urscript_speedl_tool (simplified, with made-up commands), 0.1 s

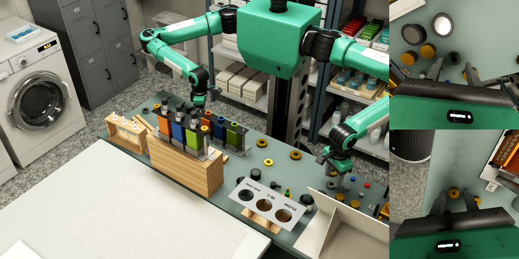R -45 1136 1440, 1 100 -1, -17 -1 -99, 42. L 438 1114 983, 0 100 0, -35 0 94, 52. Base. Camera 1162, -5 65 76, 100 7 0

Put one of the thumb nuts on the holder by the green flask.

right: speedl(in_tool([-0.001, -0.001, 0.027, 0.00, 0.00, 0.00]), a=5)
right: rq_move(158)
left: speedl(in_tool([0.000, 0.000, 0.000, 0.00, 0.00, 0.00]), a=5)
left: rq_move(134)
set_base([0.000, 0.000, 0.00])
